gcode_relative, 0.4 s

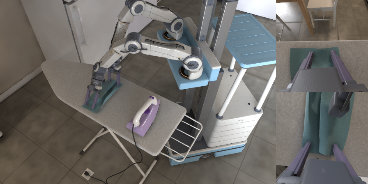R 719 -24 895, 14 16 -98, 76 -65 0, 59. L 892 144 896, 43 52 -74, 76 -64 -1, 47. Camera 731 1100 2035, -10 -66 -75, -98 19 -3

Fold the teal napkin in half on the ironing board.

T1 G91 G1 X-2.6 Y2.8 Z0.0 A-0.1 B-0.1 C-0.1 S74.7
T2 G91 G1 X-2.1 Y1.8 Z-0.2 A-0.1 B0.1 C0.0 S58.5
